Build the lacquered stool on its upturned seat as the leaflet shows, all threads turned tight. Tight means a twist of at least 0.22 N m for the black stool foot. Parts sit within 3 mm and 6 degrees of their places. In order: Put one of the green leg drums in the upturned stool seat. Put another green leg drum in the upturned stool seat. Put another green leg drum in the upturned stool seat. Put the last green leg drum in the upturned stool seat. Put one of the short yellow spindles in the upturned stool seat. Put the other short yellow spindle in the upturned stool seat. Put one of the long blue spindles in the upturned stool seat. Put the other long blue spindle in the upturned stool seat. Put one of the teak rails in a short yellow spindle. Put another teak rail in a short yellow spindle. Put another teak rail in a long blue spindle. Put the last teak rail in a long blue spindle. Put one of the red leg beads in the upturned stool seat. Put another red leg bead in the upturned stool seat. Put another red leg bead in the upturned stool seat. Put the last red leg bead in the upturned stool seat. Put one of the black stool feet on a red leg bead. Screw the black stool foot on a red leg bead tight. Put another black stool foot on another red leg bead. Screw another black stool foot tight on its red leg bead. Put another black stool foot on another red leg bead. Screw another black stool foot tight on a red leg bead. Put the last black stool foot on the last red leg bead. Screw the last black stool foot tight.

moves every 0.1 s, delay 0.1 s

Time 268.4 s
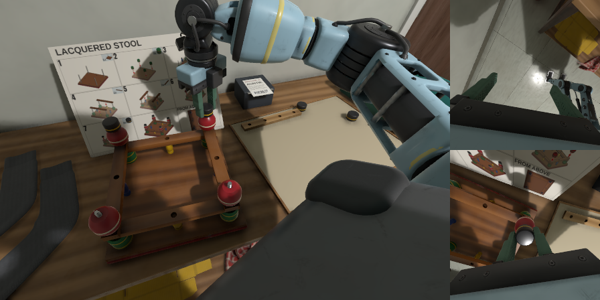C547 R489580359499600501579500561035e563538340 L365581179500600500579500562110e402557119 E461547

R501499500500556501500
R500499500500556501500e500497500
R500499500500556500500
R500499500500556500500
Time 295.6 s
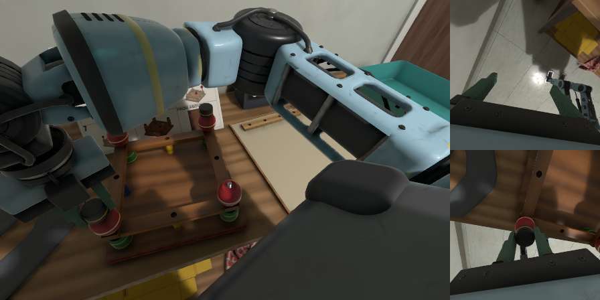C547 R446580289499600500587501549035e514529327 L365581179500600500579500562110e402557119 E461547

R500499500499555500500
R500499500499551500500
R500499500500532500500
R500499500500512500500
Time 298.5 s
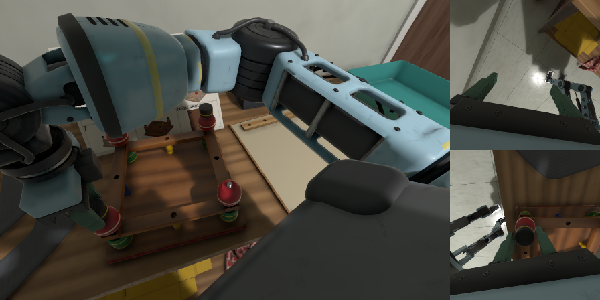C547 R446580289499600500447500585044e514534327 L365581179500600500579500562110e402557119 E461547

R500500499500444500500e500501500
R500500500500444500500
R500500500500445500500
R500501500500444500500
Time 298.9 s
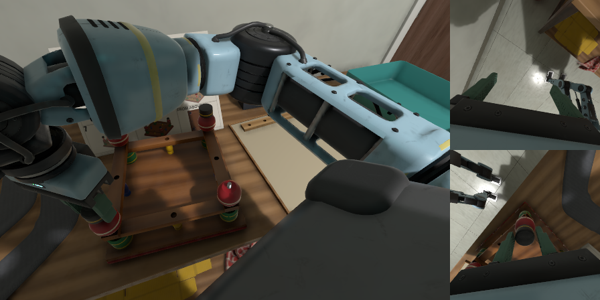C547 R446580289499600500402499518044e514535327 L365581179500600500579500562110e402558120 E461547

R500500500500444501500
R500500500500444501500
R500500500501445500500
R500500500501445500500
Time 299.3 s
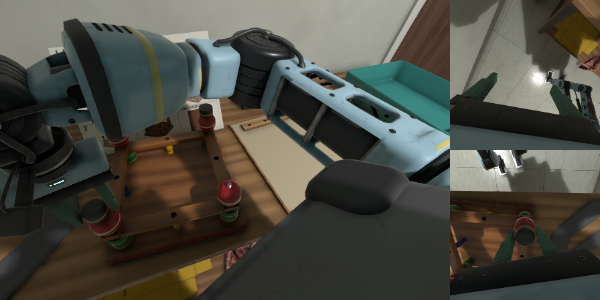C547 R446580289499600500427499431044e513537327 L365581179500600500579500562110e402558119 E461547

R500500500500457500500
R500500500500479500500
hold
hold
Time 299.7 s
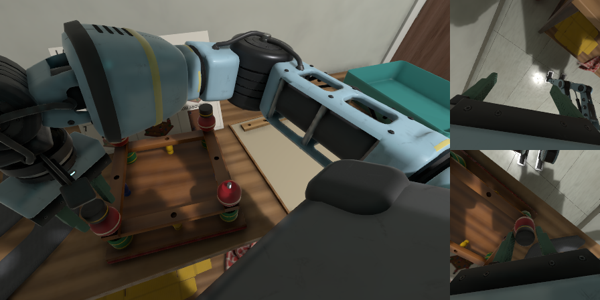C547 R446580289499600500459499409044e513538327 L365581179500600500579500562110e402558119 E461547

R500500500500501500460
R500500500500500500460
R500500500500500500460
R500500500500500500490
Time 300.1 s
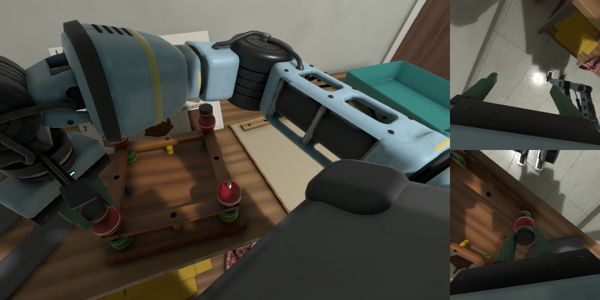C547 R446580289499600500459499409035e513538327 L365581179500600500579500562110e402558119 E461547

R500500500500513500490
R500500500500534500490e502495501
R500500500500549500500
R500500500500555500500
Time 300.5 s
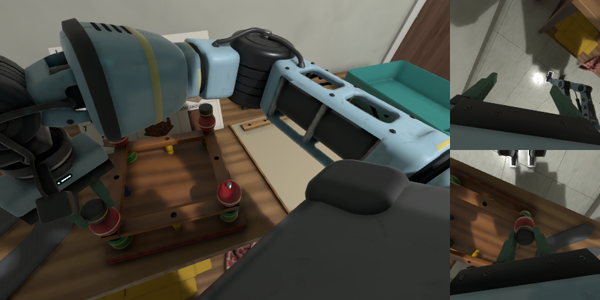C547 R446580289499600500431499427034e513537327 L365581179500600500579500562110e402557119 E461547

R500500500499556500500
R500500500499556500500
R500500500499556500500
R500500500500555500500
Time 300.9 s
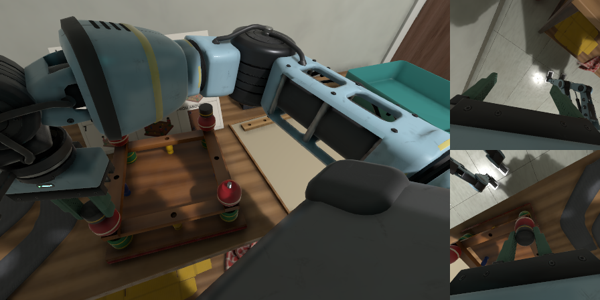C547 R446580289499600500400499502034e514536327 L365581179500600500579500562110e402557119 E461547

R500500500500555500500e501494500
R500500500500556500500
R500500500499556500500
R500500500499556500500
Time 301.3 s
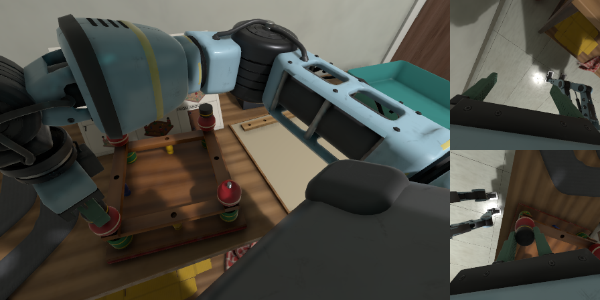C547 R446580289499600500434499575034e514534327 L365581179500600500579500562110e402557120 E461547

R500500500499556499500
R500500500499556499500
R500500500499556500500e500493499
R500500500499556500500
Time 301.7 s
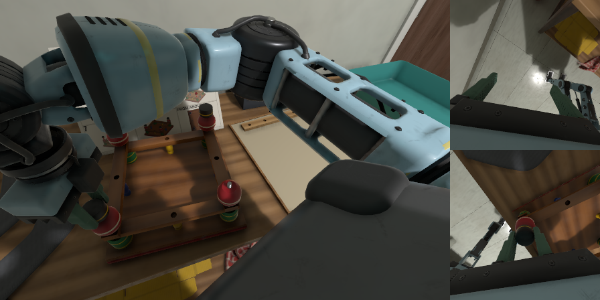C547 R446580289499600500512500599034e514533327 L365581179500600500579500562110e402558120 E461547

R500500500499556500500
R500500500499556500500
R500499500499556500500
R500499500499556500500
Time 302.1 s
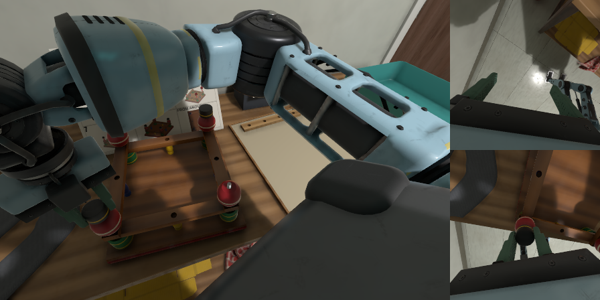C547 R446581289499600500581501558034e514531327 L365582179500600500579500562110e403558120 E461547

R500499500500555500500
R500499500500554500500e501492500
R500499500500542500500
R500499500500521500500
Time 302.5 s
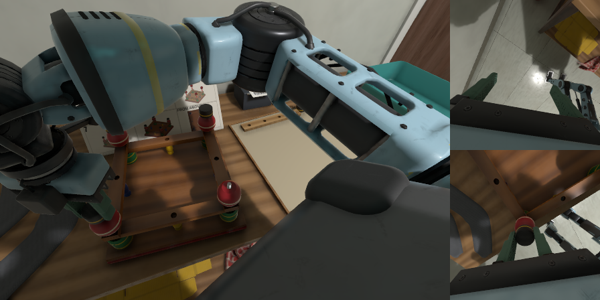C547 R446581289499600500597501477034e514528327 L365581179500600500579500562110e402558119 E461547

hold
hold
R500499500500500500510
hold
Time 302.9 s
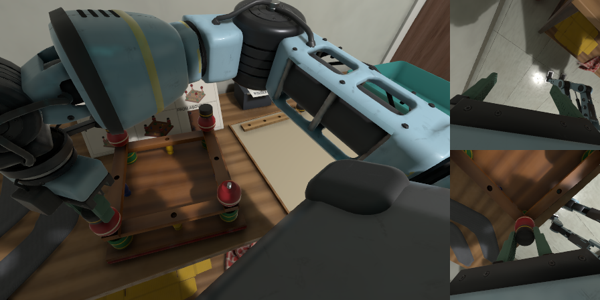C547 R446581289499600500596501472034e514528327 L365581179500600500579500562110e402558119 E461547

hold
hold
R500501500500496500500
R500501500500477500500
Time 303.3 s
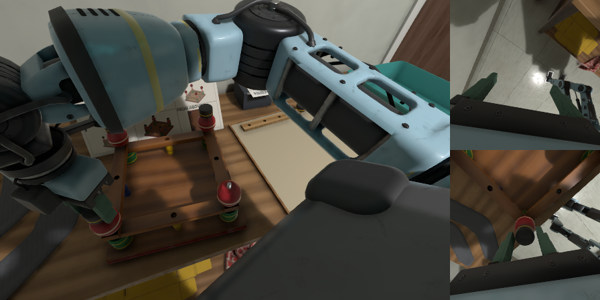C547 R446580289499600500597501474044e514528327 L365581179500600500579500562110e402558119 E461547

R500500500500457500500
R500500500500447500500
R500500500500444500500
R500500500500444500500
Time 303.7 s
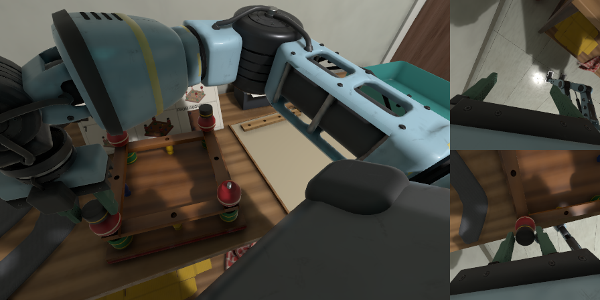C547 R446580289499600500589501545044e514531327 L365581179500600500579500562110e402558119 E461547

R500500500500445501500
R500500500500444501500e501502501
R501500500501445500500
R500500500501445500500
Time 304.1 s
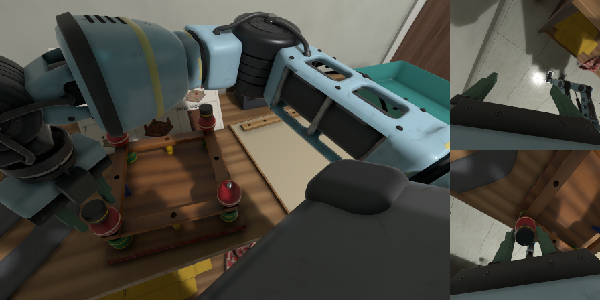C547 R446580289499600500528500596044e514532327 L365581179500600500579500562110e402558119 E461547

R500500500500444500500
R500500500500444500500
R500500500500444500500
R500500500500444500500
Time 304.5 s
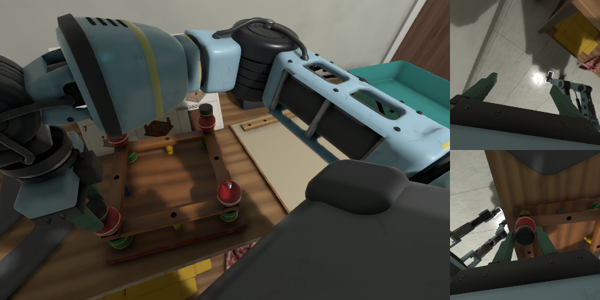C547 R446580289499600500457500590044e514534327 L365581179500600500579500562110e402558119 E461547

R500500500500444501500
R500500500500444501500
R500500500500445500500e500500500
R500500500501444500500
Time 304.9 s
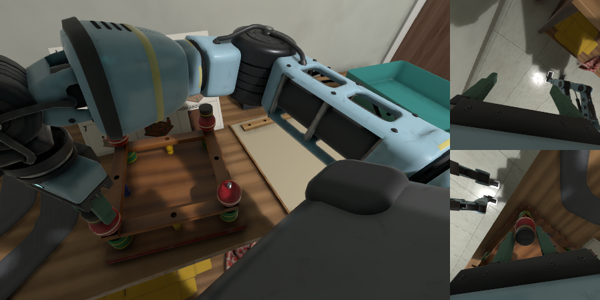C547 R446580289499600500404499528044e514536327 L365581179500600500579500562110e402557119 E461547

R500500500501444500500
R500500500500444500500
R500500500500445500500
R500500500500445500500
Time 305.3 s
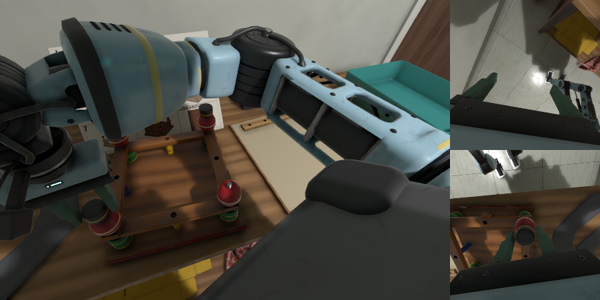C547 R446580289499600500420499439044e513537327 L365581179500600500579500562110e402557119 E461547

R500500500500449500500
R500500500500468500500
hold
hold
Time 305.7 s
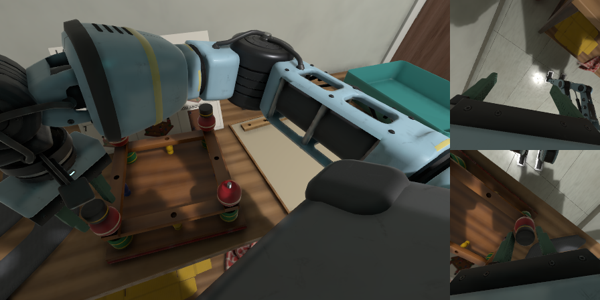C547 R446580289499600500459499409044e513538327 L365581179500600500579500562110e402557119 E461547

R500500500500500500460
R500500500500500500460
R500500500500500500461
hold
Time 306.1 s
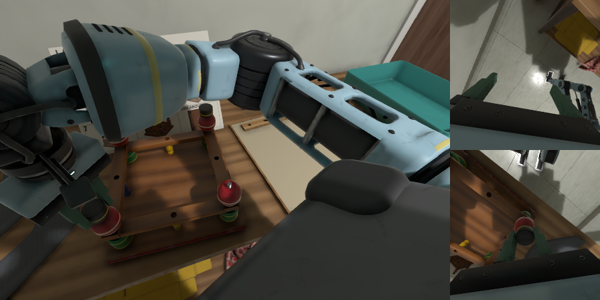C547 R446580289499600500459499409034e513538327 L365581179500600500579500562110e402557120 E461547

R500500500500504500500
R500500500500523500500
R500500500500544500500
R500500500500554500500e501493500
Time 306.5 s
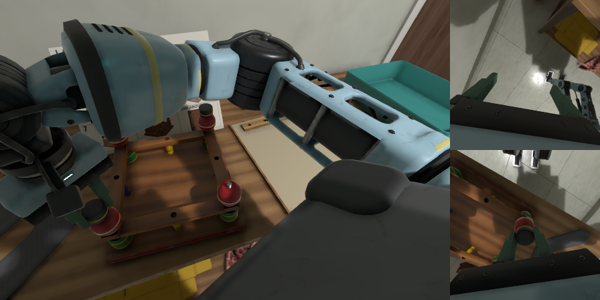C547 R446580289499600500439499421034e513538327 L365581179500600500579500562110e402557119 E461547

R500500500500555500500
R500500500500556500500
R500500500500556500500
R500500500499556500500
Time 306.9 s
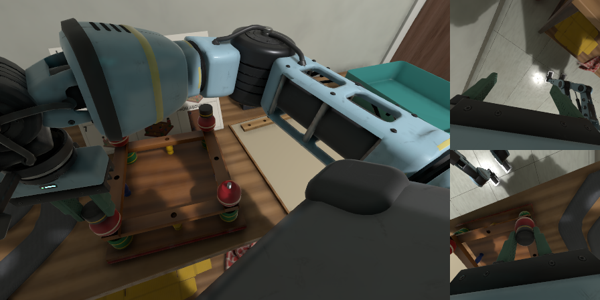C547 R446580289499600500400499492034e514536327 L365581179500600500579500562110e402558119 E461547

R500500500499555500500
R500500500499556500500
R500500500500556499500
R500500500500556499500e501494500
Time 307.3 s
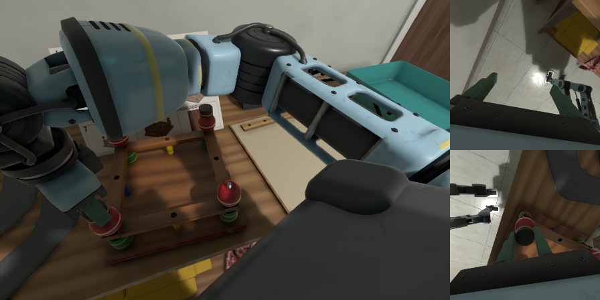C547 R446580289499600500434499575034e514535327 L365581179500600500579500562110e402558119 E461547

R500500500499556499500
R500500500499555500500
R500500500499556500500
R500500500499556500500
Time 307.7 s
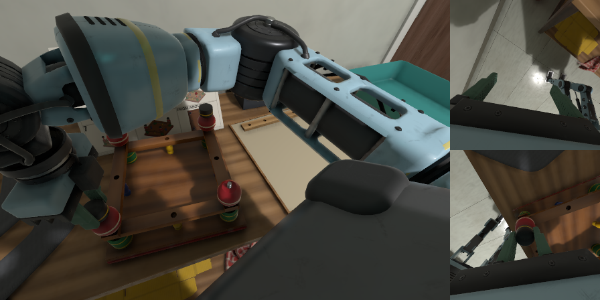C547 R446580289499600501501499600034e514533327 L365581179500600500579500562110e402558119 E461547

R500500500499556500500
R500500500499556500500e502492500
R500500500499556500500
R500500500499555500500
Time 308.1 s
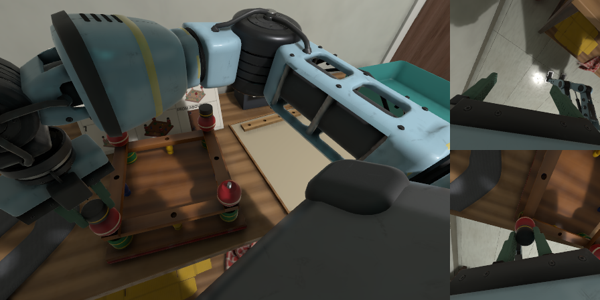C547 R446580290500600501581500558034e514530327 L365581179500600500579500562110e402558120 E461547

R500500500499556501500
R500499500499556501500
R500499500499551501500
R500499500500532501500
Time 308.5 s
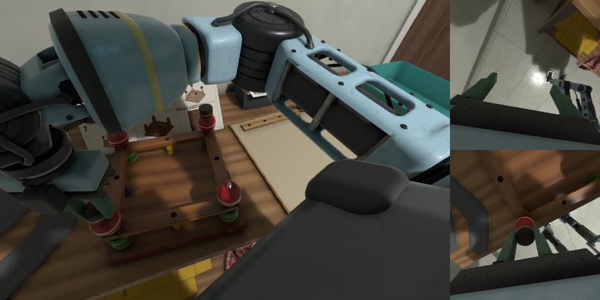C547 R446580289500600500598500482034e514528327 L365581179500600500579500562110e402558119 E461547

hold
hold
hold
R500499500500500501510
hold
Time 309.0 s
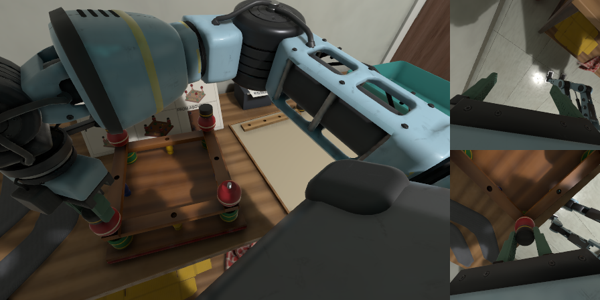C547 R446580289500600500596500472034e514528327 L365581179500600500579500562110e402558119 E461547

hold
hold
R500501500500487500500
R500501500500466500500
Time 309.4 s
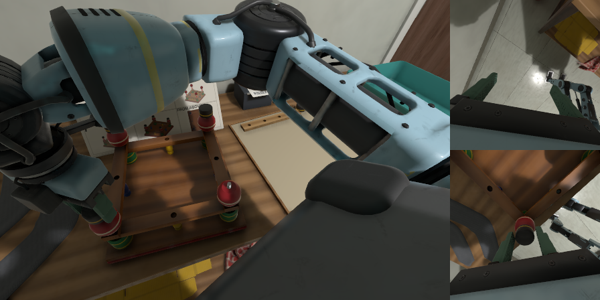C547 R446580289499600500596501474044e515528327 L365581179500600500579500562110e402558119 E461547

R500500500500451500500
R500499500500445500500
R500500500501444500500
R500501500501444501500
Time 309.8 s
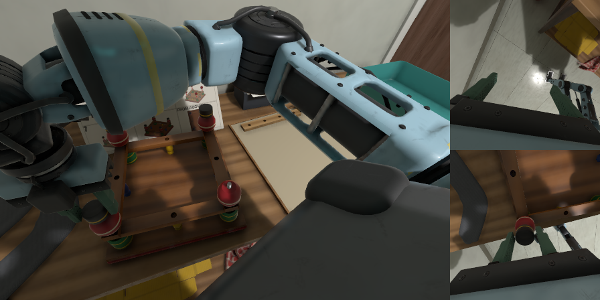C547 R446580289499600500590501544044e514531327 L365581179500600500579500562110e402558119 E461547

R500500500500445500500e501502501
R500500500500444500500
R500500500500444500500
R500500500500445500500
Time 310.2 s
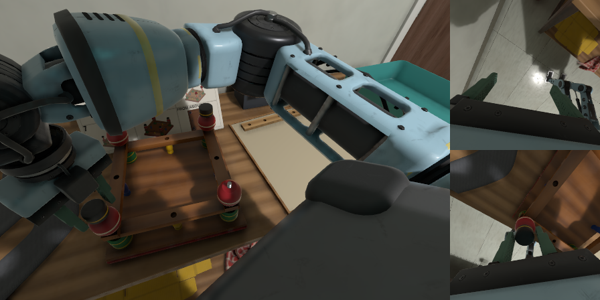C547 R446580289499600500537501593044e514532327 L365581179500600500579500562110e402557119 E461547

R500500500500444500500
R500500500500444501500
R500500500500444501500
R500500500501445500500
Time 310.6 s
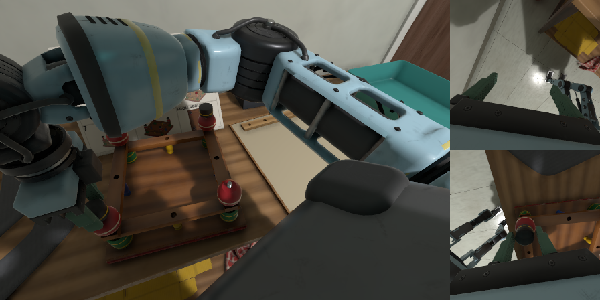C547 R446580289499600500456500590044e514534327 L365581179500600500579500562110e402557119 E461547

R500500500501444500500e499499499
R500500500500444500500
R500500500500444500500
R500501500500445500500
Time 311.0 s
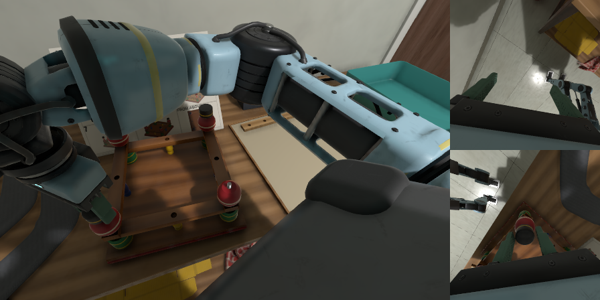C547 R446580290499600500404499528044e514535327 L365581179500600500579500562110e402558120 E461547

R500500500500445500500
R500500500500444500500
R500500500500444500500
R500500500500445500500
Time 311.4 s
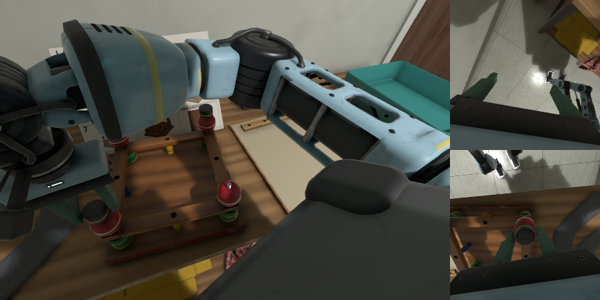C547 R446580290499600500421499439044e513538327 L365581179500600500579500562110e402558119 E461547

R500500500500458500500
R500500500501480500500
hold
R500500500500499500500
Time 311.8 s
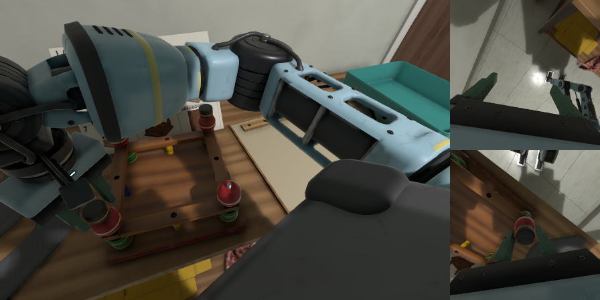C547 R446580290499600500458500409044e513538327 L365581179500600500579500562110e402558119 E461547

R500500500500500500460
R500500500500501500460
R500500500500500500465
hold
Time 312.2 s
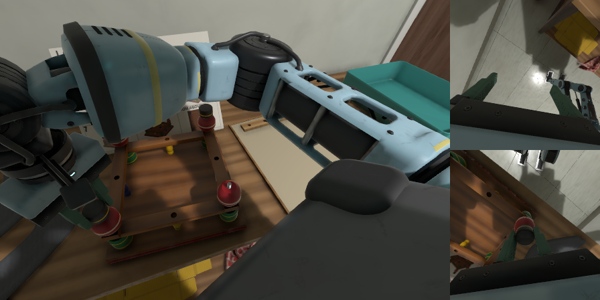C547 R446581289499600500459500409034e513538327 L365581179500600500579500562110e402558120 E461547

R500500500500513500500
R500500500500535500500
R500500500500550500500e502494501
R500500500500554500500
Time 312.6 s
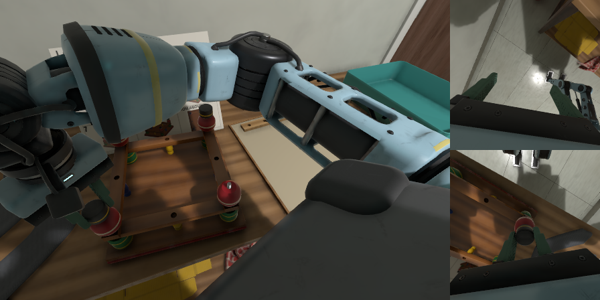C547 R446580289499600500431500428034e513537327 L365581179500600500579500562110e402558120 E461547

R500500500499555500500
R500500500499555500500
R500500500500556500500
R500500500500556500500
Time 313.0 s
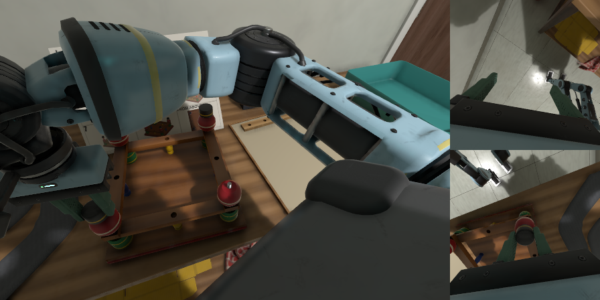C547 R446580289499600500400499491034e513536327 L365581179500600500579500562110e402557119 E461547

R500500500500556500500
R500500500500556500500
R500500500500556500500
R500500500500556500500e501494500
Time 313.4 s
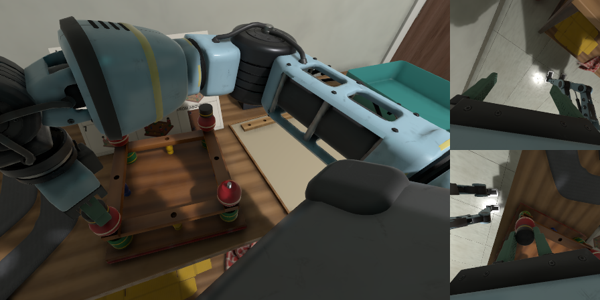C547 R446580289499600500435499576034e514535327 L365581179500600500579500562110e402558119 E461547

R500499500499555500500
R500499500499555500500
R500499500499556500500
R500499500499556500500
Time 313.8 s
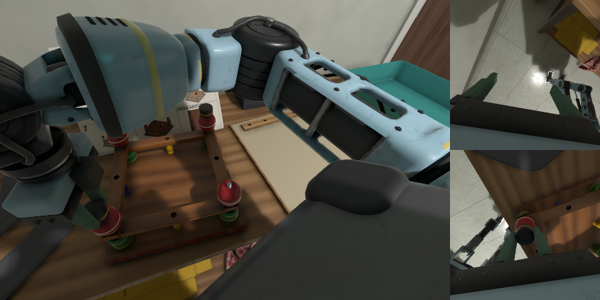C547 R446580289499600500501500600034e514533327 L365581179500600500579500562110e402557119 E461547

R500499500499556500500
R500499500499556500500e500493499
R500499500499556500500
R500499500499556500500
